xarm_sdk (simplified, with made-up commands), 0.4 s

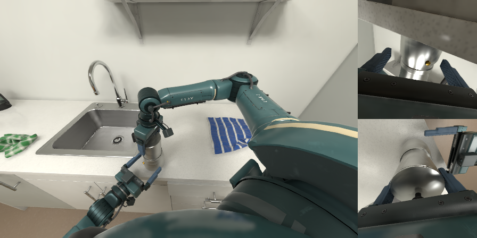R 425 -143 1051, 14 9 -99, -50 87 1, 90. L 405 -110 959, 34 -94 -1, 94 34 1, 110. Base. Head -36 39. Camera 98 -51 1434, 63 -46 -63, -59 -81 0
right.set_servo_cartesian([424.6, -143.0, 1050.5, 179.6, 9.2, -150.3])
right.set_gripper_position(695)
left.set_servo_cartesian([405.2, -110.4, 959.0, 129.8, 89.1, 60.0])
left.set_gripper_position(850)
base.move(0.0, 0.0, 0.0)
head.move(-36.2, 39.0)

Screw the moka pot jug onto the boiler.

right.set_servo_cartesian([424.6, -142.6, 1047.1, 179.8, 9.0, -150.3])
right.set_gripper_position(621)
left.set_servo_cartesian([421.1, -137.5, 956.2, 130.9, 89.1, 61.1])
base.move(0.0, -0.1, 0.0)
head.move(-36.3, 39.0)
